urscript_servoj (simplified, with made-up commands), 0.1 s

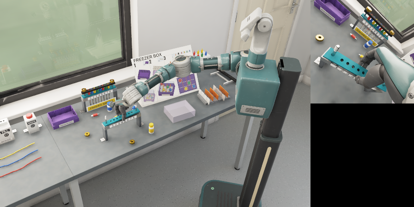R joints 81 -3 -93 53 48 -90 103, 676 66 113, 0 1 -100, 72 -69 0, 25, tips 15 26 124, 23 66 125, 6 66 124, -10 43 56, -22 39 53. Torso joints 704. Base. Camera 221 1261 1163, 18 -78 -61, -97 -23 1
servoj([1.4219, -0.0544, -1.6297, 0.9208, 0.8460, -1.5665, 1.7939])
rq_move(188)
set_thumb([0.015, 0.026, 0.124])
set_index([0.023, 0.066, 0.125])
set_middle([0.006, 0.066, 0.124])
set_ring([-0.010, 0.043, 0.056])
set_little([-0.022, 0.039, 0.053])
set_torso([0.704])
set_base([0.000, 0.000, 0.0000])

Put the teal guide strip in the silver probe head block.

servoj([1.4184, -0.0540, -1.6298, 0.9198, 0.8473, -1.5644, 1.7939])
rq_move(227)
set_thumb([0.015, 0.033, 0.123])
set_index([0.023, 0.062, 0.125])
set_middle([0.006, 0.064, 0.124])
set_ring([-0.011, 0.043, 0.056])
set_little([-0.021, 0.039, 0.054])
set_base([0.000, 0.000, -0.0003])
